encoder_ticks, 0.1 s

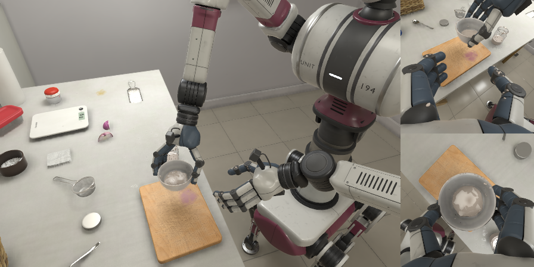R joints 142 5 4 116 -47 13 106, 588 -180 117, 46 26 -85, 50 -87 1, 89, tips 0 -54 145, 23 53 147, 0 53 147, -23 43 147. L joints 97 37 67 123 18 31 -18, 517 -42 141, 45 -72 -53, -85 -53 0, 81, tips 0 50 145, 23 -49 147, 0 -48 147, -23 -48 147. Torso joints 187. Camera 875 279 706, -49 -60 -64, -78 63 0
3659,2106,2092,3365,1515,2199,3252,89,0,-54,145,23,53,147,0,53,147,-23,43,147,3149,2464,2815,3446,2252,2396,1844,81,0,50,145,23,-49,147,0,-48,147,-23,-48,147,187

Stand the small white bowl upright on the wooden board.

3597,2057,2112,3295,1555,2201,3260,74,0,-37,145,23,41,147,0,41,147,-23,31,146,3150,2465,2815,3449,2252,2399,1845,82,0,51,145,23,-49,147,0,-50,147,-23,-49,147,187
